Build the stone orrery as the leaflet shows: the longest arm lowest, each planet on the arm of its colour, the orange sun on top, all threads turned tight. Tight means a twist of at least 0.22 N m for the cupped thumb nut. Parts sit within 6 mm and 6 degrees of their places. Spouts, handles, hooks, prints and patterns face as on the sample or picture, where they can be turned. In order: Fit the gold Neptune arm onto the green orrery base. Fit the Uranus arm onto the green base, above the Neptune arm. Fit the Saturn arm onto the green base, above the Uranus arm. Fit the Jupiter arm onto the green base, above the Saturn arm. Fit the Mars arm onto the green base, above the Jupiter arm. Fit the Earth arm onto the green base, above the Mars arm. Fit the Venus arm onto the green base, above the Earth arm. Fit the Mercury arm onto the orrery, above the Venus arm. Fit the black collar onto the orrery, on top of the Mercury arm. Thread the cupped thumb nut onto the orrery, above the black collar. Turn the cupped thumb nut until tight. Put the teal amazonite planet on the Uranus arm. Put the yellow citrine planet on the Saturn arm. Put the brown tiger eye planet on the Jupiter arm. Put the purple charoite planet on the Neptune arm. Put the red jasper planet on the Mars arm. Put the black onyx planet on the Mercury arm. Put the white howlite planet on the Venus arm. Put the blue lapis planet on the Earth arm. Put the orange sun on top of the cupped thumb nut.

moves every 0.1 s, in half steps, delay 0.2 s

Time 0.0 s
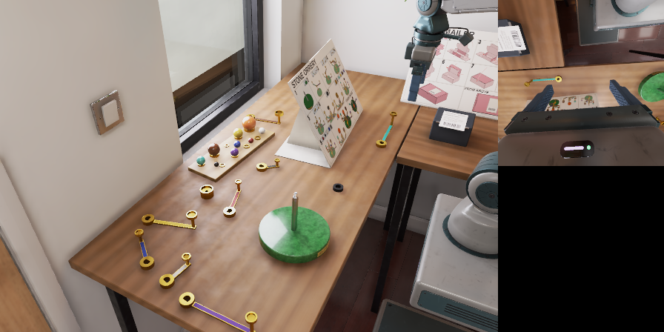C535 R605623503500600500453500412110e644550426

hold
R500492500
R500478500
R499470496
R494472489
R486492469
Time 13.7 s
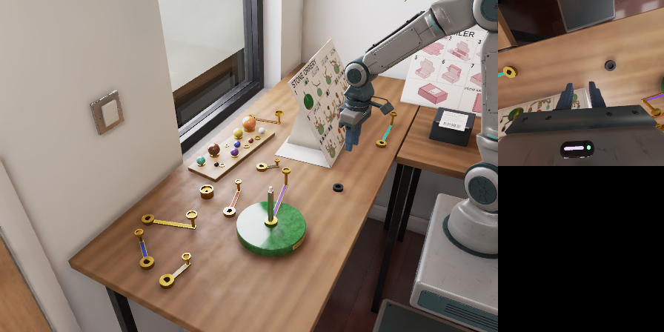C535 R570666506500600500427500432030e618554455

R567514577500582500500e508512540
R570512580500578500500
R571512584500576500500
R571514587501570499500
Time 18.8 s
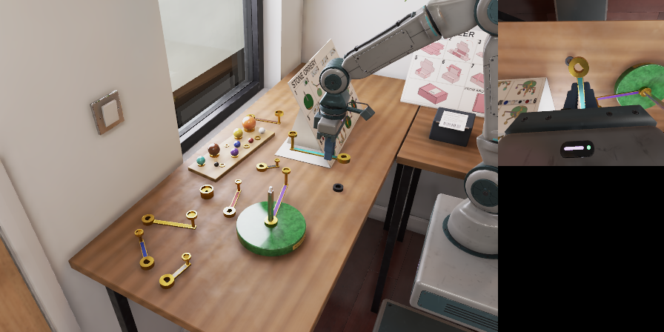C535 R540657475501600500470500405011e610554450

R395480429499438501500
R393478431499446501500
R396478431500452500500
R407482437500462500500
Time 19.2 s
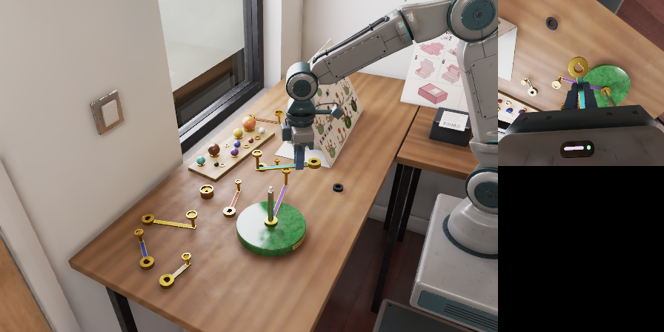C535 R517653459501600500518499402011e596560455

R421488448500472503500
R445496464500482503500
R468504476499490501500
R486506489500496500500
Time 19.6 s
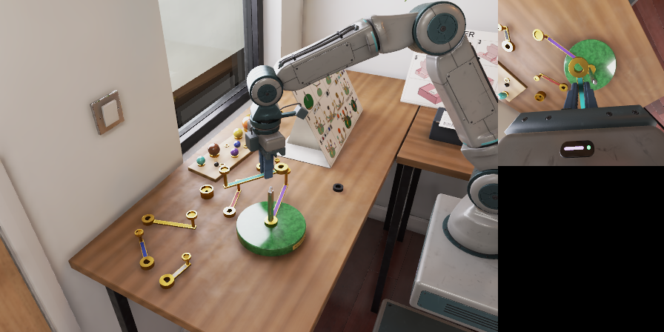C535 R499650446501600500543500410011e582567455

R496502499500498500500
hold
hold
R502500487
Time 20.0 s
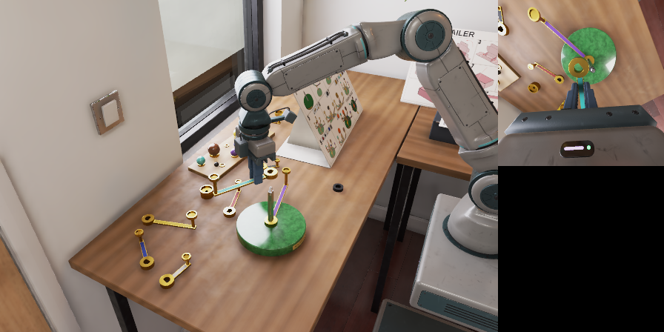C535 R496651444501600500546499411011e580569455

R499502473
R498506463
R498514463
R499520476
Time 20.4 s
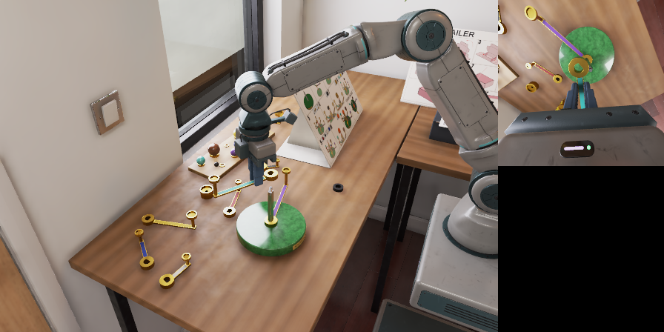C535 R496651441501600500546500411011e579569453

R500524492
R500524500499500501500
R500524500
R501526501
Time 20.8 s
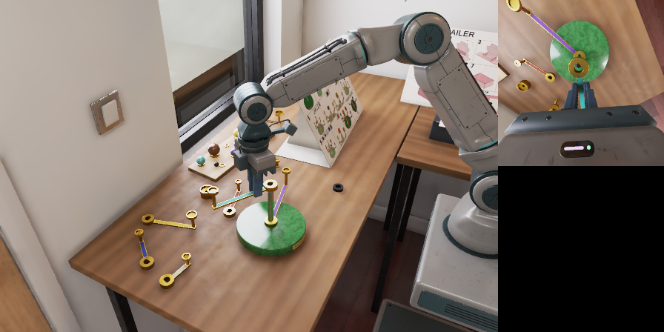C535 R495655436501600500546499411011e578570453

R500532500
R500544500
R500556500
R500560500
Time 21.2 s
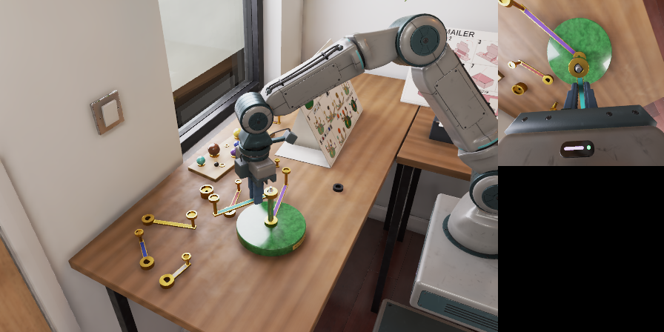C535 R496662437500600499546499411011e576571453

R500560500
R500552500
R500542500e484516510
R500526500
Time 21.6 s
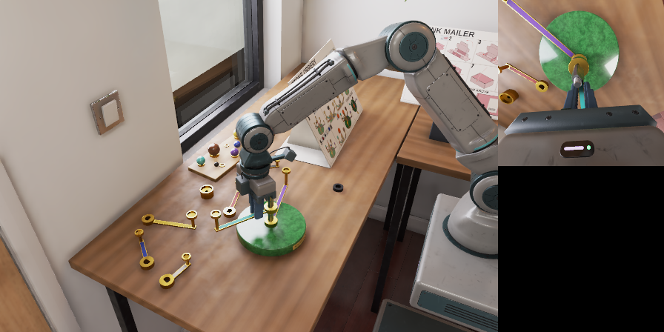C535 R496675437500600499546499411011e571575454

R500516500
hold
hold
hold
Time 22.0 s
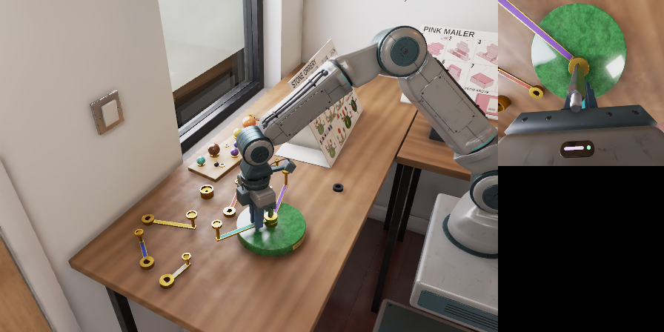C535 R496680437500600499546499411011e570577455

R500500500500500500512
hold
hold
hold
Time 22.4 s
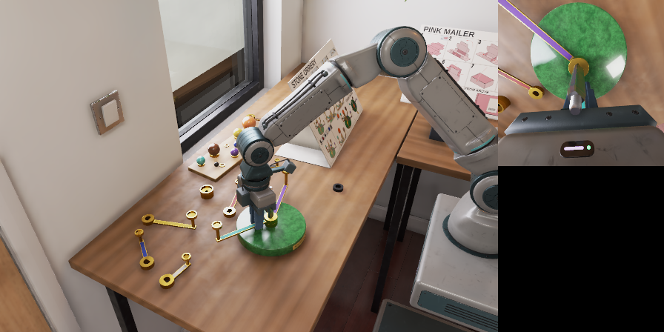C535 R496680436500600500546499411023e570577455

R500492500
R500480500
R487464501
R463450505
R429452508
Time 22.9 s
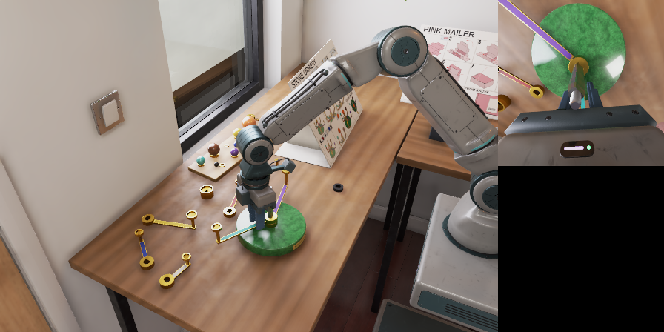C535 R495677436500600500546499411023e571576455

R398464510
R388480509
R397492506
R421498499
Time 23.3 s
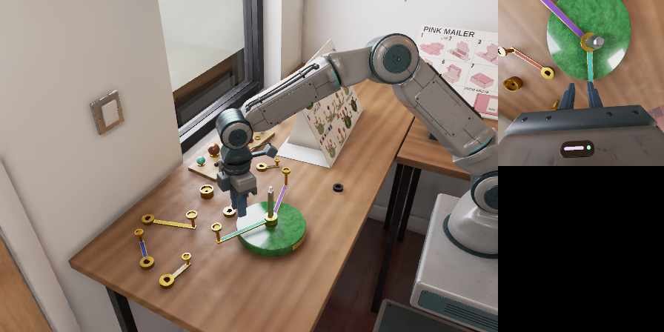C535 R478668438501600499546499411023e560587453

R448502495
R472502497
R489500500
hold
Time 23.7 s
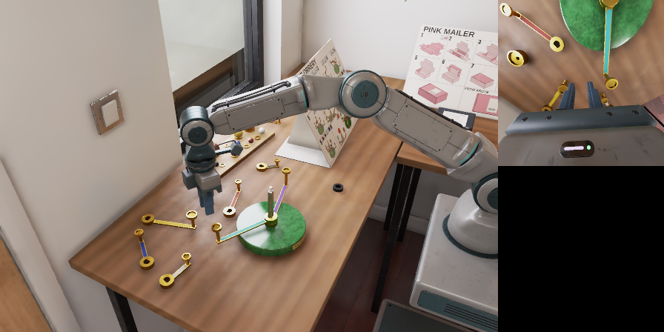C535 R464668438501600499546499411023e550600448

hold
B501500500
B510500502
R500500500 B525500505
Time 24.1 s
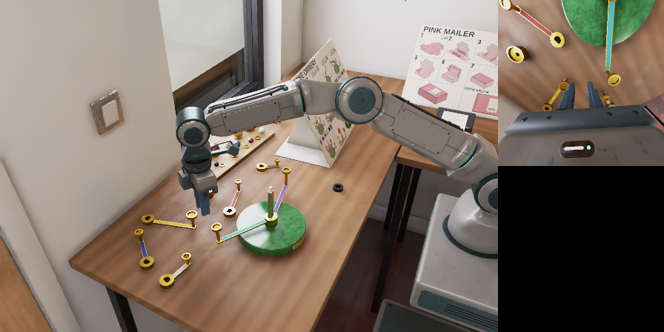C535 R463668438500600500546499411023e550600448

B540500509
B548501511
B548501512
B539500509
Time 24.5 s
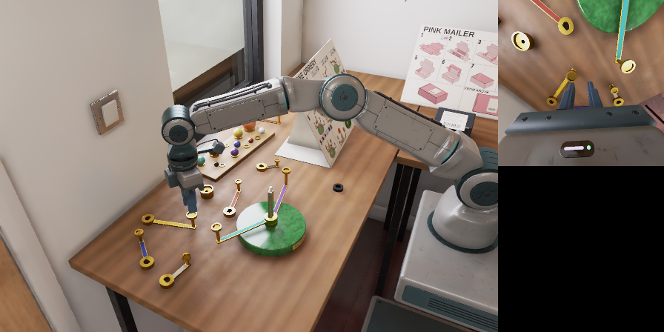C535 R449668441500600500548499412023e537600453

B524500504
hold
hold
hold
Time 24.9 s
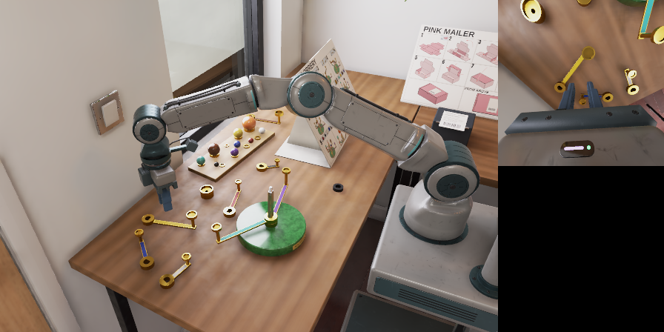C535 R439668443501600499549499413023e526600456

hold
hold
hold
R498502504500506500500
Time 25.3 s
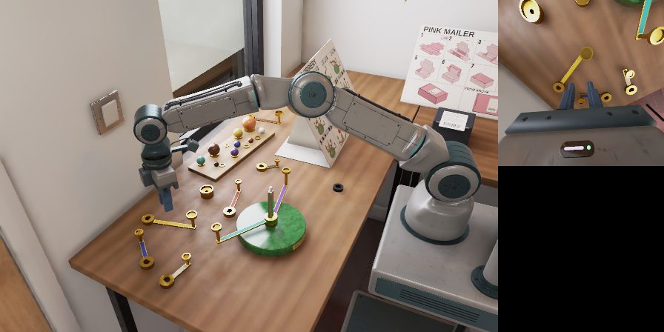C535 R439668442500600500550499413023e526600456

R495504510500514500500
R493506517500528500500
R492508518500542500507
R491512519500558500500
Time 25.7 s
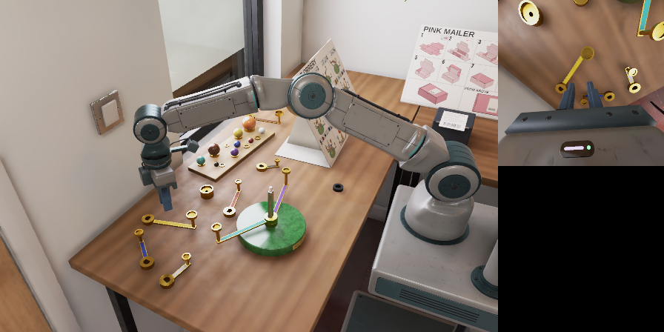C535 R439669444500600500540500408023e526601456

R491514519500566500500
R492516518500562500500
R495516515500552500500
R497514508500536500500
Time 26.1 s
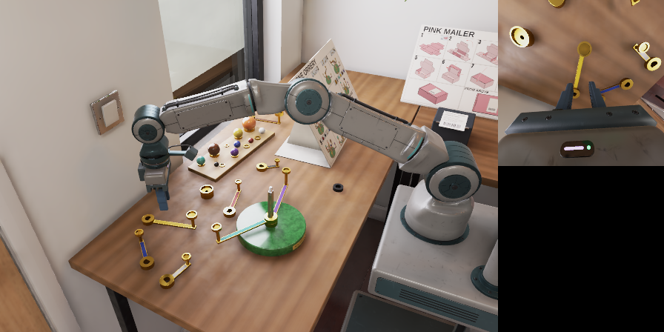C535 R437672448500600500496500400030e524604456

R498512504500520500500
R499508501500508500500
hold
hold
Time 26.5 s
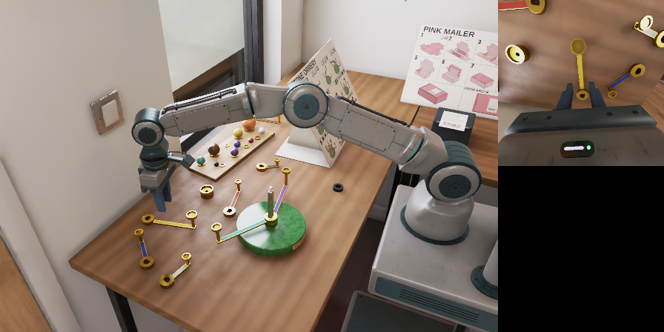C535 R436674450501600500478500402030e523605455

hold
R500508500
R500522500
R501544499
R501558499500502500500
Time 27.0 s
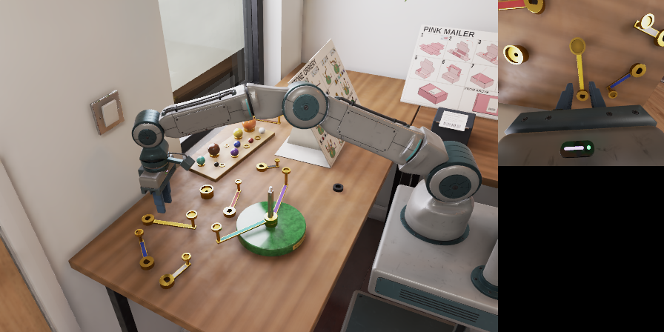C535 R436676450500600500478500402030e523606455

R500556500
R500544503
R500530503
R501518501
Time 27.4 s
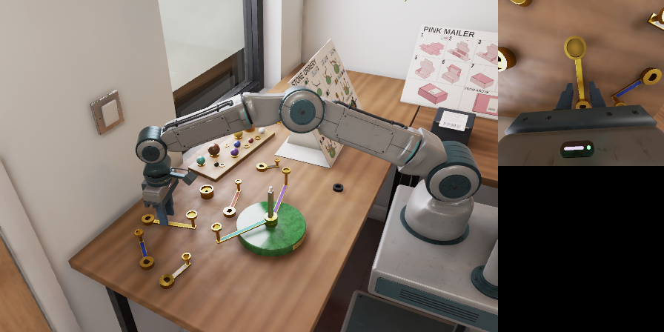C535 R436688449501600500477500403030e522609456

hold
R500502500
hold
R500500500500500500470
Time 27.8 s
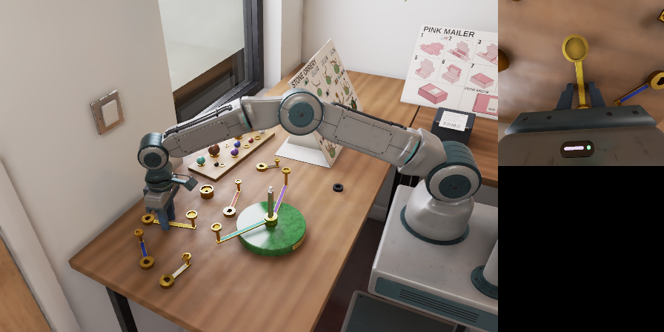C535 R436690450500600500477500403030e521610456

hold
hold
hold
hold
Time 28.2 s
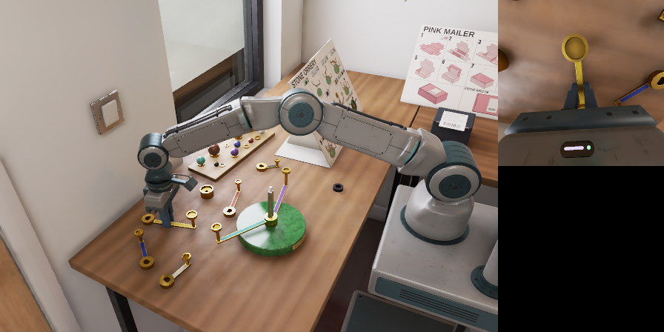C535 R436690450500600500477500403011e521610456

hold
hold
hold
R500498497
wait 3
R500488500
R503472500
R506444500
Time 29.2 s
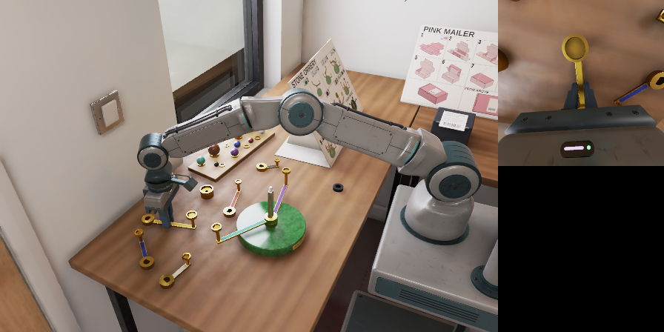C535 R436690449501600500477500403011e521610456

R513422499
R530404500
R550396498500502500500e549416512
R569400499500504500500e566402516
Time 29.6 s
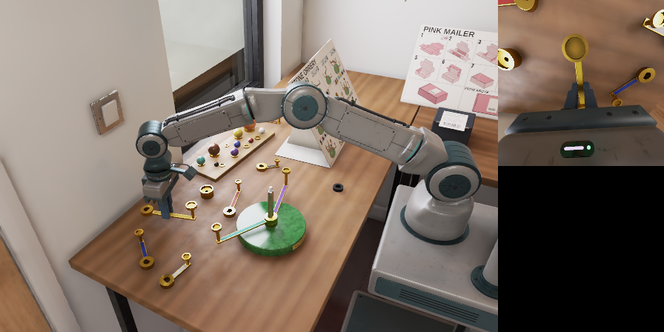C535 R438677449500600500477500403011e526600456

R585412499
R596424496500504497500
R604434495500504497500
R609446496499504499500
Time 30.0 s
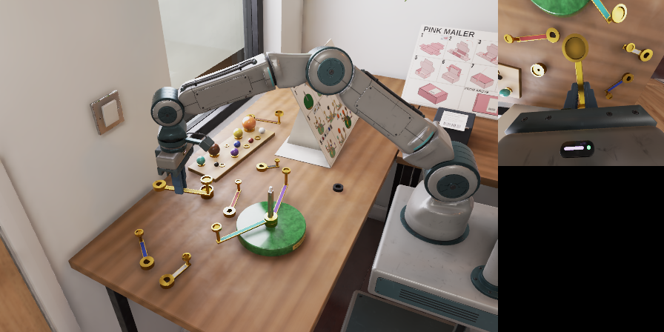C535 R453657449500600500475500403011e542578458

R615454496499504499500
R619462495
R619468495500504500500
R621476496
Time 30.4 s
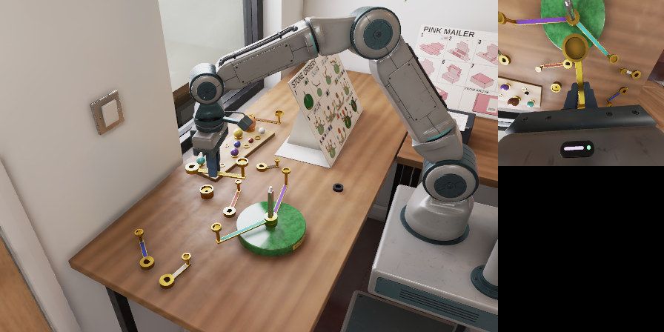C535 R477645448500600500472500404011e565561456

R618482496500502497500
R606492495500502497500
R591498496
R562504498
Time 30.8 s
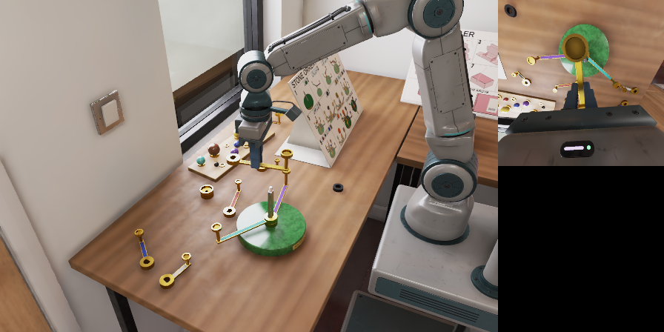C535 R502641447500600500470500405011e588552449

R535508500499502499500
R515508502
hold
hold
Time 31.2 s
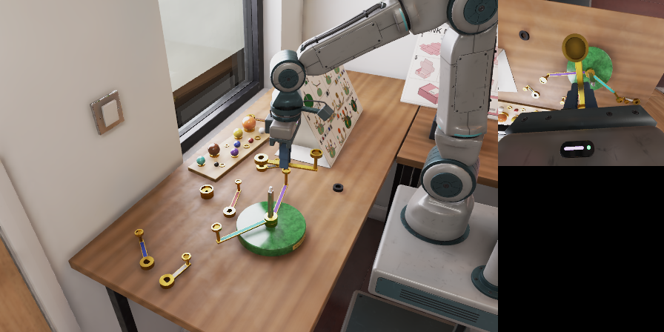C535 R514642447501600499469500405011e596550445

hold
R503500489
R510502475
R515512463500498500500
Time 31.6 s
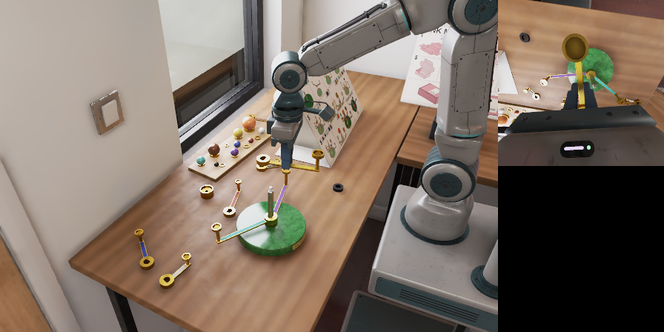C535 R514642447501600499469500405011e596550445

R516526456
R513540464
R510546478
R505544490
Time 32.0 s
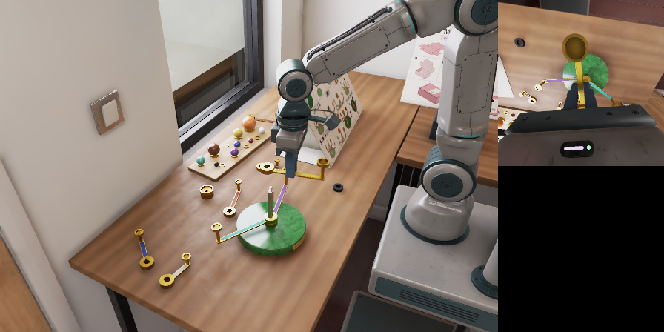C535 R517646439501600500470500405011e597550443

R503534497
R500526500
R500522500
R500522500
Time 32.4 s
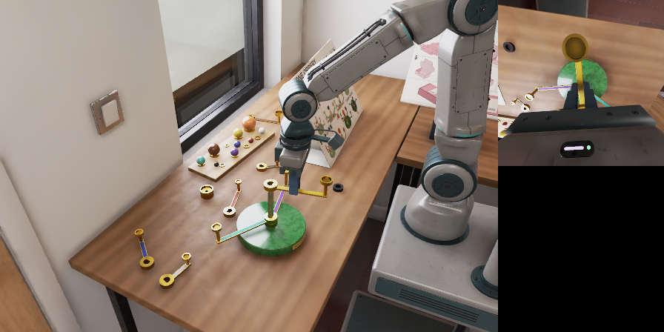C535 R518654437501600499470500405011e593551445

R500526500
R500536500
R499548499
R499556499
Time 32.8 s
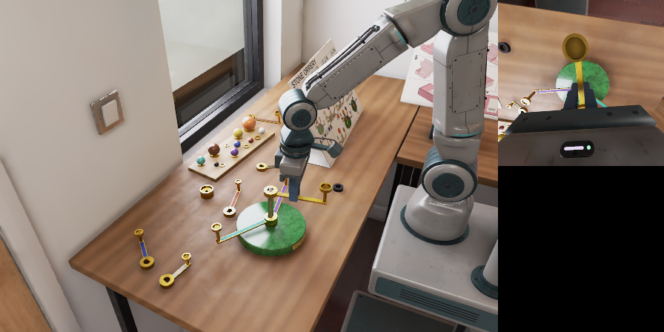C535 R518660437501600500469500405011e590551446

R500556497
R499548499
R500538500
R500526500
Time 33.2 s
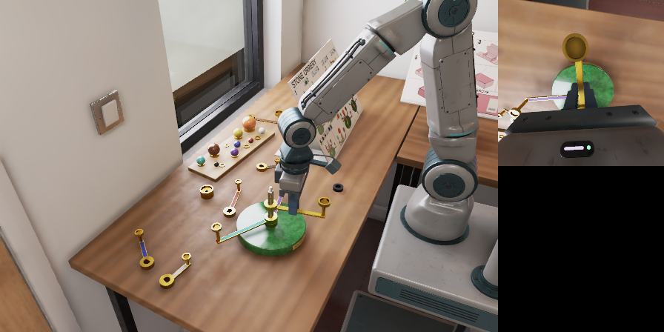C535 R518672437501600500469500405011e581554449

R499514499
R500506497
hold
hold
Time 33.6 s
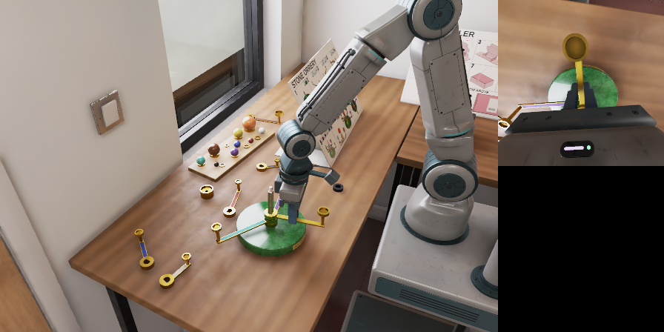C535 R518677437501600500469500405011e578555450

R500500500499498499512
hold
hold
hold
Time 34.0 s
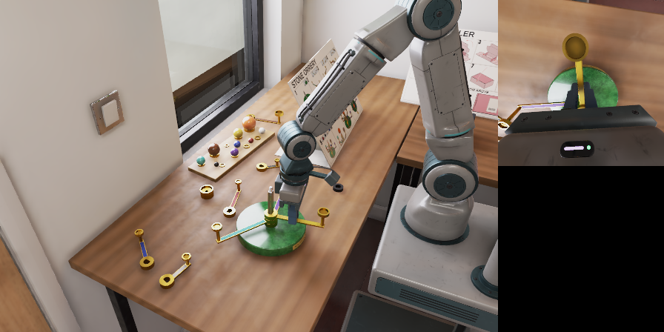C535 R518677437501600500469500405023e578555450

R500498500
R500492500
R500482500
R501468501
R501460501
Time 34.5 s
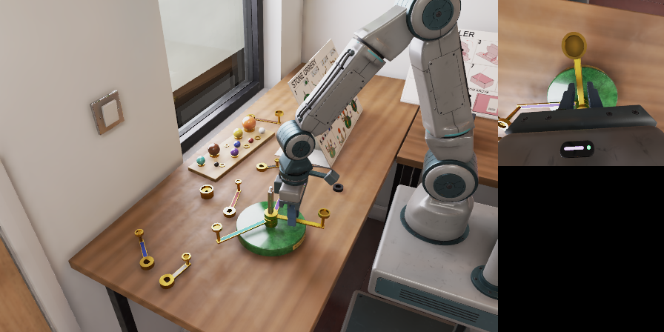C535 R518676437501600499470500405023e580554450

R500464500501500501500
R500476500
R500488500
hold
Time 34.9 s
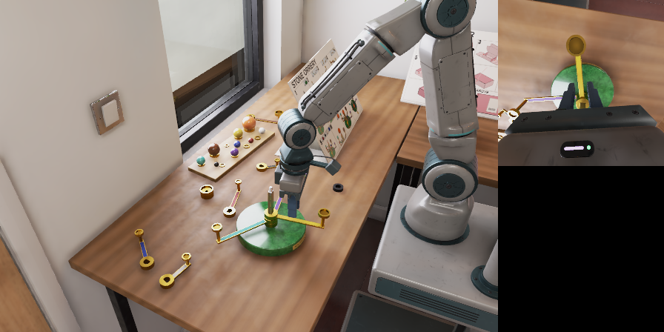C535 R518668437500600500470500405023e585553448

hold
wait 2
R500496500
R500486500e500488506
R500472500e497472506
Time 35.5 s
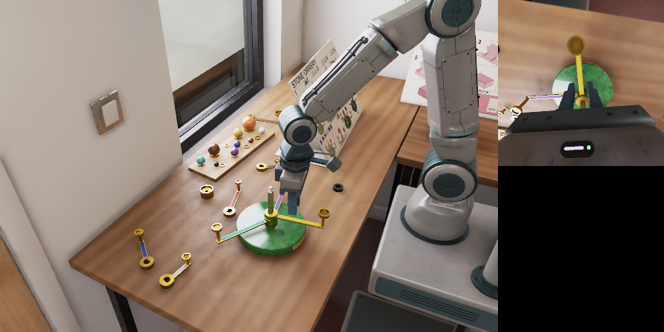C535 R518667437501600500470500405023e586552448

R500460500e497460503
R499452499e504456499
R500450500e506458497
R500456500e503458497
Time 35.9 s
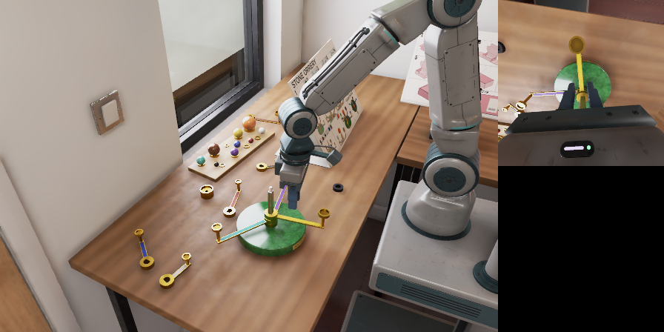C535 R518660437501600500470500405023e586545448

R500456500e501458499
R500458500e500458500
R501458501e500458500
R500458500e500458500
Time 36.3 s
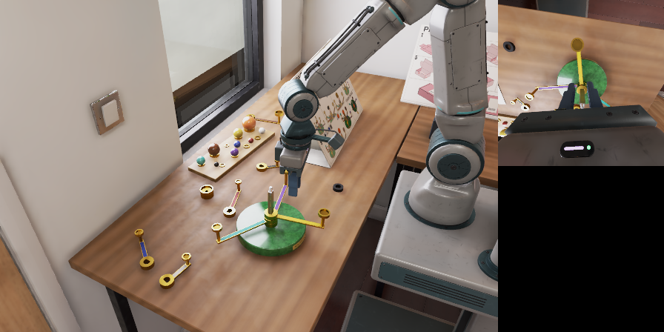C535 R518650437501600500470500405023e587536448

R500460500e499458501
R500460500e499458501
R500460500e499458501
R500464500e496460501
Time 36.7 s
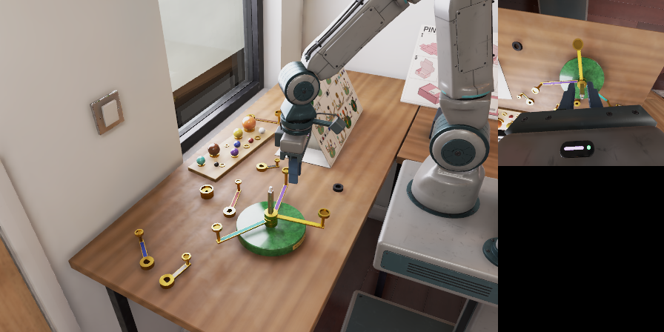C535 R518641437501600500470500405023e587527448

R500476500e490464504
R501490501
hold
R500500500
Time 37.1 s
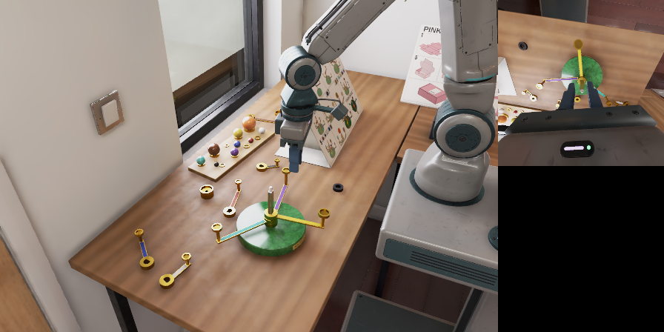C535 R518635437500600500470500405023e585520448

hold
R500498500
hold
B501500501
B502500501
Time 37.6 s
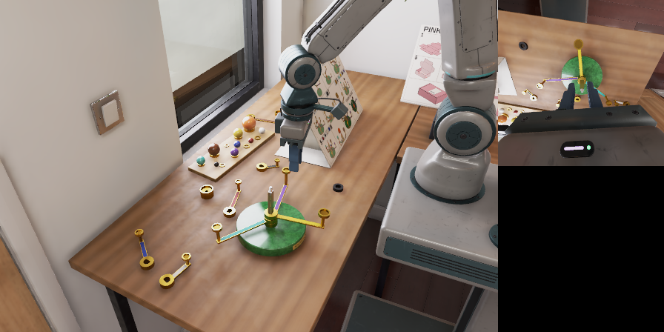C535 R518635437501600500470500405023e585520448

B503500501
B505500502
B507500502
B508500502
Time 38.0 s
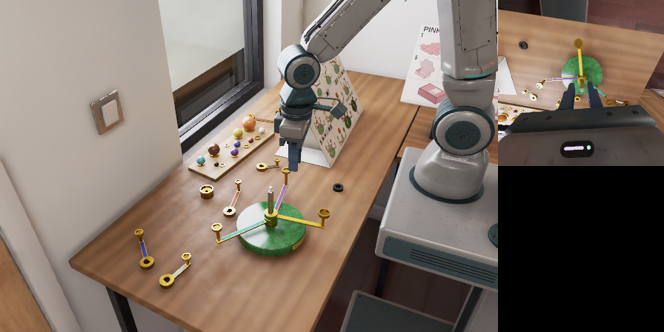C535 R518635437501600500470500405023e584520449

B509500503
B509500503
B510500503
B510500503
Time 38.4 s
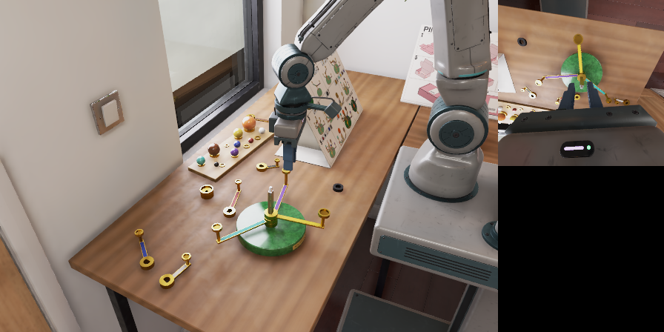C535 R514635438501600500471500404023e581520450

B511500503
B510500503
B510500503
B509500503
